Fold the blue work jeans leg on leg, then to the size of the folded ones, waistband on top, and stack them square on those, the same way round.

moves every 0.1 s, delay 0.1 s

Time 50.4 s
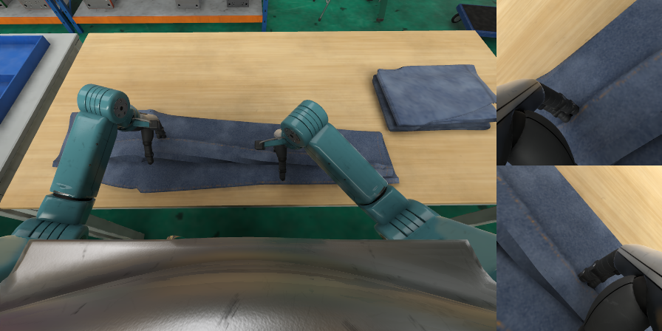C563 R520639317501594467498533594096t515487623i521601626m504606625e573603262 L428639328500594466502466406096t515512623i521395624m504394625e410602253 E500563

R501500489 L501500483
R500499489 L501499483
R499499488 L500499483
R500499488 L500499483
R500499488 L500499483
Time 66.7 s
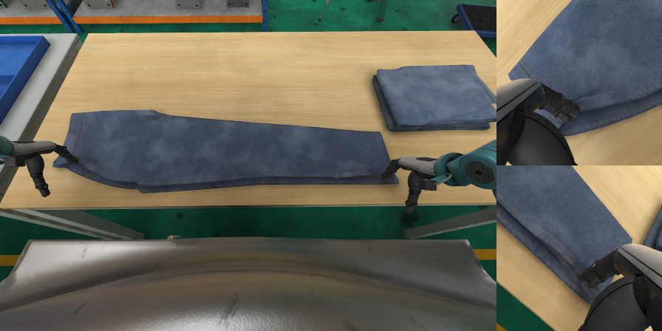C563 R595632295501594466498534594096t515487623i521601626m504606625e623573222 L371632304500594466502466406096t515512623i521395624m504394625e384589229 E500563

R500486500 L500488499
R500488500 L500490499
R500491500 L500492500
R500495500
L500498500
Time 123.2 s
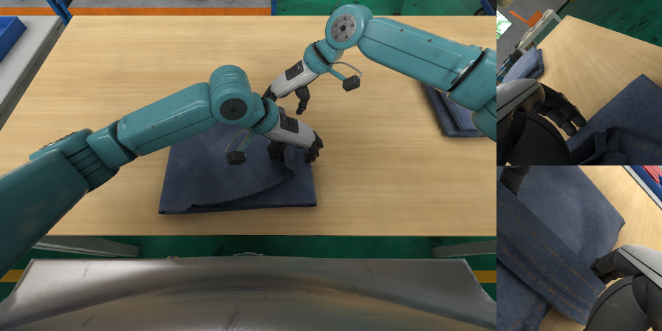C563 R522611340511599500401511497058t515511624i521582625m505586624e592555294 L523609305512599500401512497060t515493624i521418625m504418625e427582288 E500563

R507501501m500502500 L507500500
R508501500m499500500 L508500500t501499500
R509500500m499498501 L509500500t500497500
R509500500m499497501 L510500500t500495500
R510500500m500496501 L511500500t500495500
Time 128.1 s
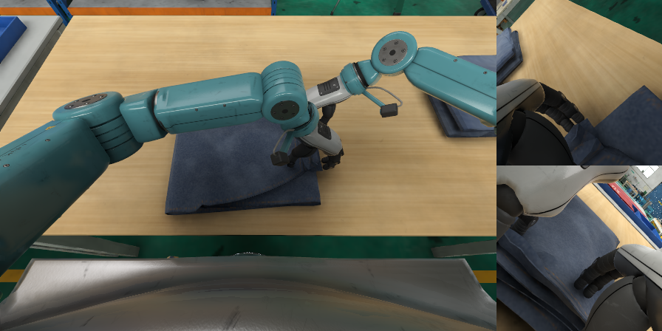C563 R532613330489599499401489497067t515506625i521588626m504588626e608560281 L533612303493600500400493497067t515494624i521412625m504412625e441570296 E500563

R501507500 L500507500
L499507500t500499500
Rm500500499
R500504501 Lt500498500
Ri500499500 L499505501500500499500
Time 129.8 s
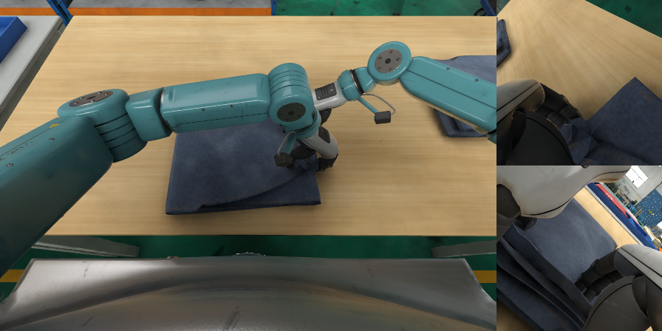C563 R529614330481598500402481497048t515513625i521578626m504576626e607563280 L530614303484599500401484497046t515486624i521426625m504425625e443568297 E500563

R497503500499500502500t500505500i500494500m500494500 L496503501500500502500i500505500m500505500
R497503500500500502500i500494500m500494500 L495503501500500502500t501495501i500505500m500506500
R497504500500500503500i500493499m500494499 L495503501500500503500i500506500m500506500
R498504500500500503500t500505499i500493499m500493499 L495504501499500503500t501495500i500506500m500506499
R497504500500500503500t500506500i500493500m500494500 L496504501499500503500t500493499i500507499m500507499
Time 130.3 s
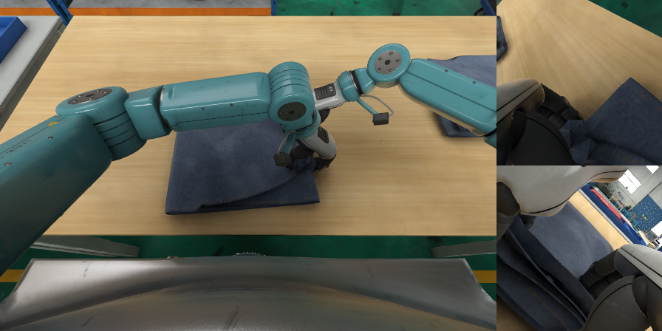C563 R528613330476597499403476497041t515514625i521572626m504568626e607564280 L529613303480598500402480497038t515483625i521430626m504430626e444567297 E500563

R497505500500500504500t500506500m500495500 L495504500500500504500t500497499i500502499m500504499
R497505500499500505500t499501500i500494500m500494500 L495504500500500505500t501488498i500509498m501505498
R498505500499500506500i500492499m500493499 L496504501499500505500t502478495i499514496m501507497
R497506499500500505500i500492499m500493499 L496504501499500506500t503470492i499518494m501509497e505491503
R496506499500500504500i500492499m500493499 L496503500500500506500i499516494m500509497e506487504
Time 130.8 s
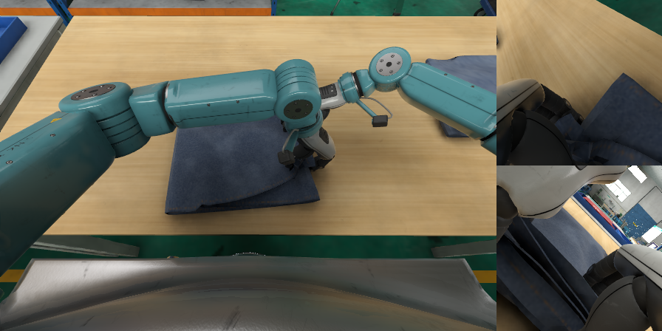C563 R526613330469595499405469498034t516513625i521565626m504561626e607566279 L527614303473596499404473497022t515474623i521439624m504436624e446564298 E500563

R496507499i500494500m500494500 L497503500500500505500t503476493i500514495m500508498e505489504
R496507499i500494500m500494500 L497503500499500504500t503477492i500514495m500508497e503492503
R496507499499499502500i500493500m500494500 Lt503477492i500515495m500509498e501495502
Ri500492499m500493499 Lt503476492i499516495
Ri499491499m500493499 Lm500510497
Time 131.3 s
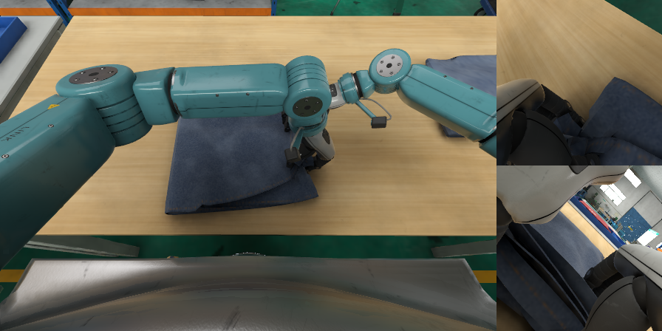C563 R525612330467594499406467498029t516511625i522558627m504553626e606567279 L526614303466594499406466498015t515470623i521442624m504439624e448560300 E500563

Ri499491498 Lt503474491i499517494m500510497
Rt500511499m500496498 Li499517493m500511496
R499507499500500501500t501523497i499486495m501492496 Lt503473490
Rt502534493i498482491m501489494 Li498517493
R500506500t502534491i498480490m501489494
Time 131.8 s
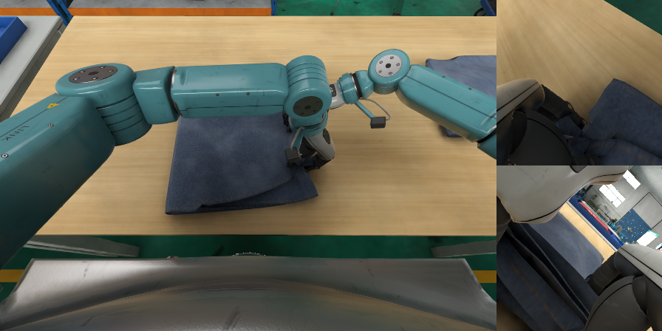C563 R525613330466594499406466498015t516518624i521549625m504547625e606567279 L526613303466594499406466498013t515471623i522444624m504441625e448560300 E500563

Rt502531491i497480490
Lt503472490m501510496
hold
Rt502530491
Rt502531491 Lt503471490m500510496
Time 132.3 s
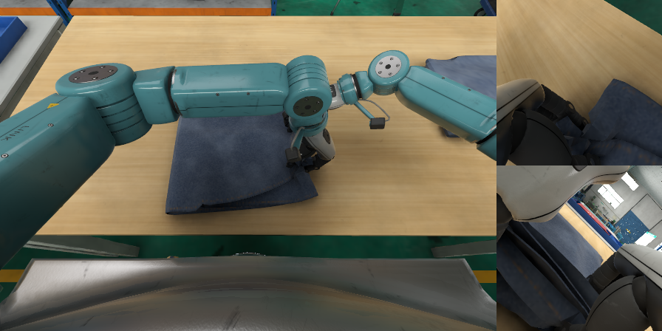C563 R525613330465594499406465498009t517523624i521548625m507546625e606567279 L526613303466594499406466498013t515471624i523445625m505442625e448560300 E500563

hold
Li496517493
Rt502531490 Lt503471489m500511496
Li498518492
Lt505470489
Li502519492
Lm500511495
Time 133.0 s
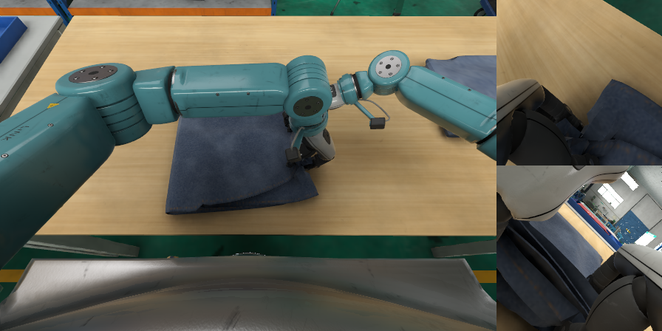C563 R525613330465594499406465498009t517523624i521548625m507546625e606567279 L526613303466594499406466498012t514471624i520444625m505443625e449560300 E500563

hold
hold
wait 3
R500504499 L498502501
R500501499 L497499501
R500497500 L497495501
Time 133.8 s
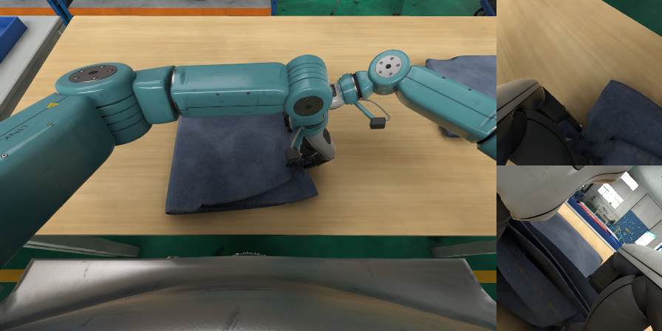C563 R525612330466594499406466498008t517524624i521548625m507546625e607567278 L526613303466594499406466498011t513471624i517445625m504444625e448559300 E500563

R499493500 L498491501
R499488500 L498486501
R499483500 L498482500e497485504
R498481500500500499500 L498480500500500499500t505470489m501510496e496479506
R497480500 L498480500e495482505
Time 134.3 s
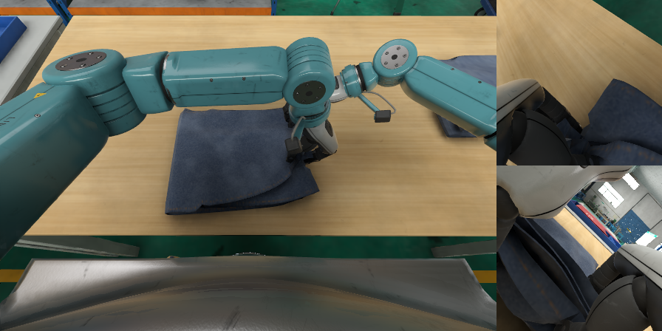C563 R524605330467594499406467497008t517524624i521547625m507546625e607564279 L525605303467594499406467498010t513470624i517446624m504445625e447553301 E500563

R497480500500500499500 L497480500500500498500t505469488i503518492e494488503
R497479500500500498500 L497479500m500510495
R496480500 L497480499500500498500
R496482500500500499500e500488506 L497482500i501519492
R496484500500500499500 L496484500500500499500
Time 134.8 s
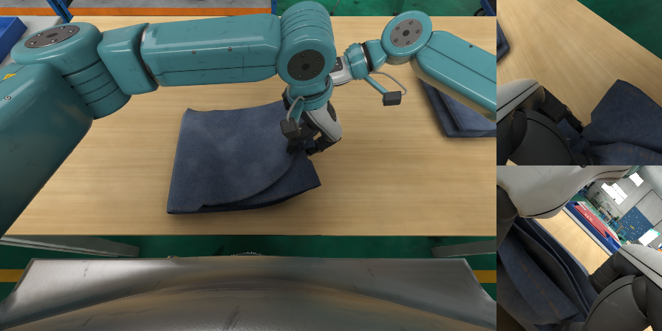C563 R522595330469595499405469498008t517524624i521547625m507546625e608559282 L523595303470595499405470498010t514470624i520446625m504445625e444548303 E500563

R497486500500500499500 L497486500
R498490499 L498489499500500499500t504468488m501511495
R499493500 L499493500
R499497500500500499500 L499496500
hold
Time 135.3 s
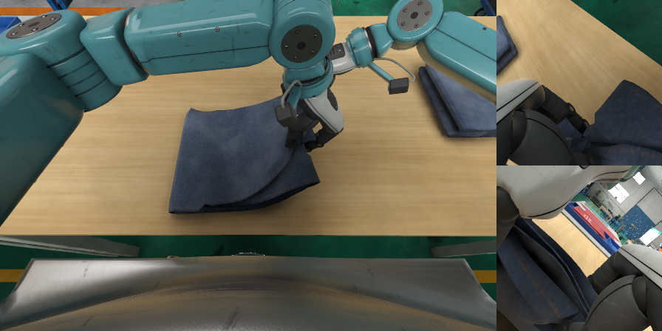C563 R521590329471596499404471498008t517524624i521547625m507546625e607556283 L522590303471596499404471498010t515471625i523447625m505445626e442546303 E500563

hold
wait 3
R499496500 L499496500
R497492500 L497492500500500499500
R494488500 L494488500
R492485500500500499500 L492485499500500499500
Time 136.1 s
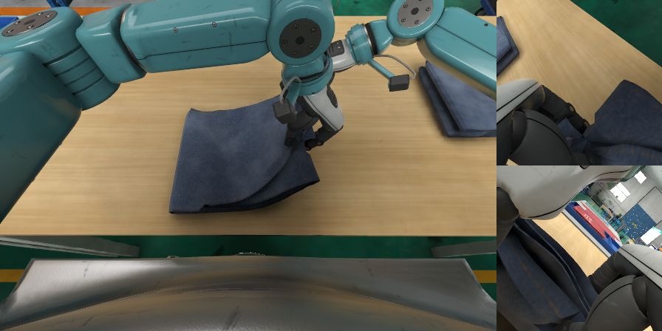C563 R520588329471596499404471498008t517524624i521547625m507546625e607555284 L521588303472596499404472497010t515471625i523447625m505445626e440545303 E500563

R490481500 L490481499500500498500
R488478499500499499500 L488478499500500498500
R486476499500499498500 L485475500500500498500
R484475500500500498500 L483474500500500497500
R482475500 L482475499500500497500
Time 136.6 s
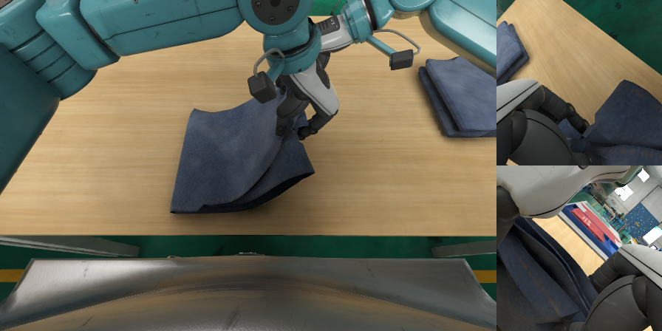C563 R514577329474596499404473497008t517524624i521547625m507546625e602549289 L514577303475597500403475497010t515470625i523447625m505445626e432541304 E500563

R482476500500500499500e488484512 L482476499500500498500m499512494
R481477500500500498500 L481476500500500498500i496519491e480488498
R480477500 L480476500500500497500
R478477500500500499500 L477477500499500496500t504468487
R476478500 L476478500499500496500i498520491
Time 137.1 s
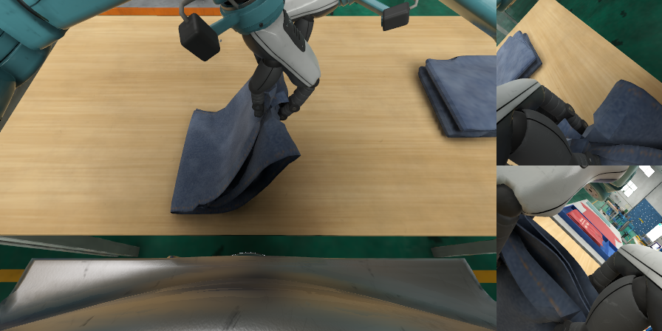C563 R503564329476597499403476497008t517524624i521547625m507546625e594541296 L504564302481598500402481497010t514470625i521446625m503445626e421536302 E500563

R474479501 L474478501500500497500
R473480502501500499500 L473478502500500497500
R474480503 L473479503500500497500
R474481504500500499500 L473481504500500496500
R475483504 L475483504500500496500
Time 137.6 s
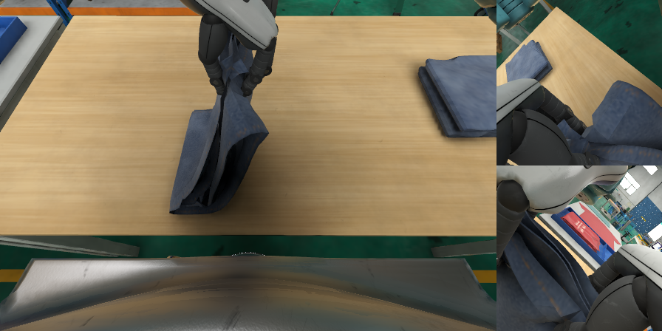C563 R489553330478598499403478497008t517524624i521547625m507546625e581534302 L490553303488599500401488497010t514470625i520446626m503445626e407535298 E500563

R476485505 L476484505500500497500
R479486507 L479485507500500497500
R482488510e478486504 L481487510500500496500
R483489515501500499500e475487503 L482489515500500496500
R484490520e470490503 L483490520500500496500
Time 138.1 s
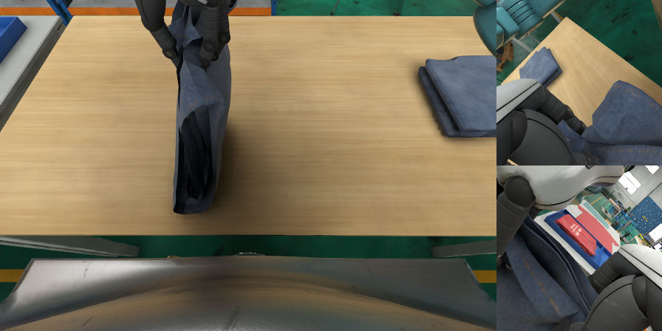C563 R478546334479598499402479497008t517524624i521547625m507546625e567527304 L478546307496600500400496497010t514470624i520446626m503445626e398535293 E500563

R486491524e470491501 L486491524500500496500
R489493525 L488493525500500497500
R491494523 L491494522501500497500
R493496519 L493495519501500498500
R495497514 L494496515501500499500
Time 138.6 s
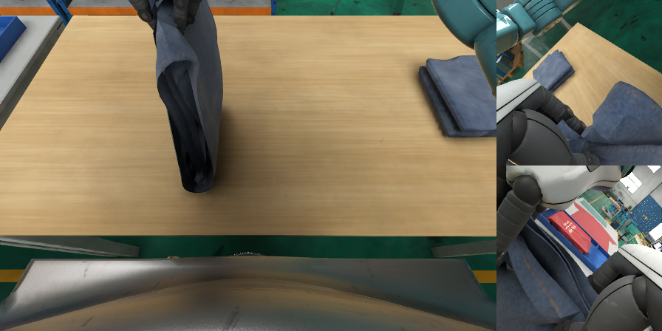C564 R471542346479598499402479497008t517524624i521547625m507546625e551523303 L472542319502600500400502497010t514470624i520445626m503445626e398536292 E500563

R497498511 L496497510501500499500
L498497505
hold
R500499500
hold
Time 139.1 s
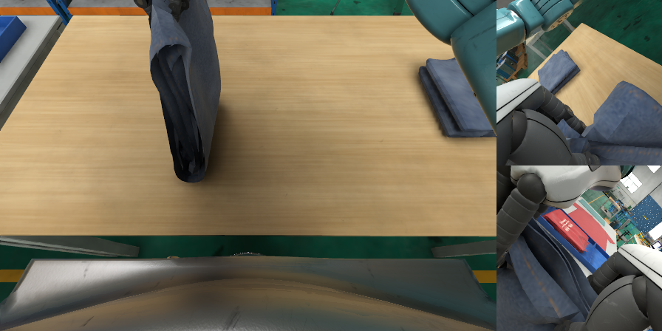C563 R470541350479598500402479497008t517524624i521547625m507546625e546522303 L470541323503600500400503498010t514470624i520445626m503445626e398536293 E500563

hold
hold
hold
hold
R501500500499500500500
